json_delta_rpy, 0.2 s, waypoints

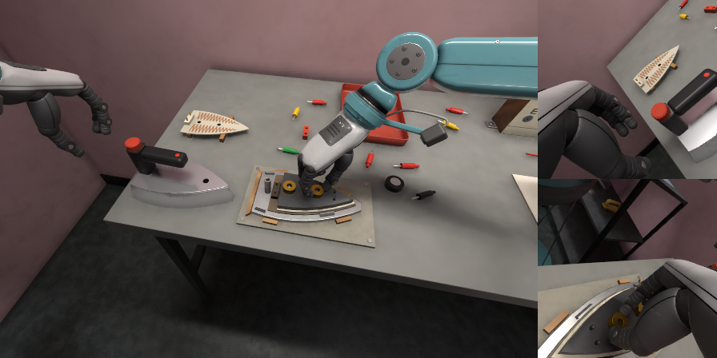R 474 -122 848, 0 0 -100, -27 96 0, 7, tips 16 31 124, 17 63 125, 7 45 63. L 546 245 937, 0 0 -100, -94 35 0, 38, tips 15 -20 125, 24 -73 126, 7 -74 126. Base. Camera 212 -8 1206, 63 -7 -77, -10 -99 0

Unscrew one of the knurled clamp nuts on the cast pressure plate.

{"right": {"position": {"x": -0.1, "y": 0.0, "z": -0.9}, "rotation": {"roll": 0.0, "pitch": 0.0, "yaw": 26.5}, "grip": 0.00, "thumb": {"thumb_x": 1.5, "thumb_y": 20.0, "thumb_z": -7.4}, "index": {"index_x": 1.3, "index_y": -19.8, "index_z": -7.5}, "middle": {"middle_x": 0.0, "middle_y": 0.1, "middle_z": 0.0}}, "left": {"position": {"x": -0.2, "y": -1.2, "z": 0.9}, "thumb": {"thumb_x": 0.1, "thumb_y": 0.4, "thumb_z": 0.0}, "index": {"index_x": 0.5, "index_y": 0.1, "index_z": 0.0}, "middle": {"middle_x": 0.7, "middle_y": -0.1, "middle_z": 0.0}}, "base": {"forward": -0.4, "left": -0.4, "turn_left": 0.0}}
